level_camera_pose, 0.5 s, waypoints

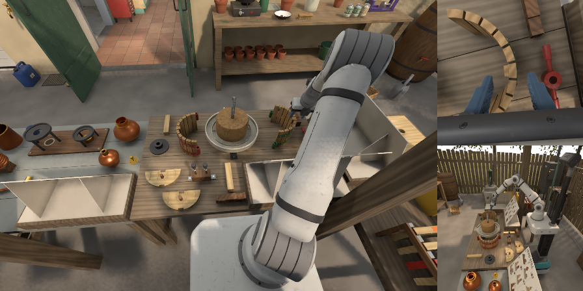R 389 654 675, 3 95 30, 100 0 -9, 46. Base. Head -5 53. Camera 819, 0 80 60, 100 0 0
R597663419503595530600500491046 B500500500 E500500

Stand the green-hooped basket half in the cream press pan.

R598674422503595531600499491046 B501500500 E499500
